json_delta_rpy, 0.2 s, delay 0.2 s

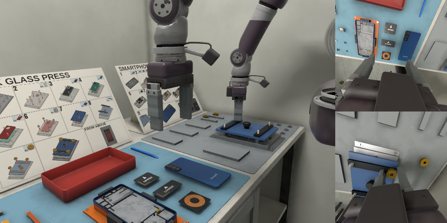R 437 -156 60, 1 1 -100, 42 -91 0, 36. L 369 308 175, 1 0 -100, 2 -100 0, 88. Base. Camera 38 686 322, 65 -72 -25, -75 -66 -4

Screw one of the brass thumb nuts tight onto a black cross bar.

{"right": {"position": {"x": 0.0, "y": 0.6, "z": -0.9}, "rotation": {"roll": -0.3, "pitch": 0.1, "yaw": 22.2}}}
